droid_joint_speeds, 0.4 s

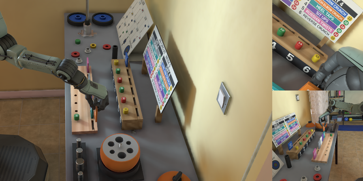R joints 27 11 88 22 -69 -39, 607 -173 137, 0 0 -100, 99 15 0, 3, tips 19 44 149, 31 65 150, 8 66 150, -14 49 70. Torso joints 825. Base. Camera 695 -1397 1254, 5 77 -63, 100 0 8

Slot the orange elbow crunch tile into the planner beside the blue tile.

[-0.41, 0.04, 0.22, -0.25, -0.11, 0.48, 1.00, 0.000, 0.000, 0.000, 0.000, 0.000, 0.000, 0.000, 0.000, 0.000, 0.000, 0.006, -0.004, 0.000, 0.000, 0.000, 0.000]
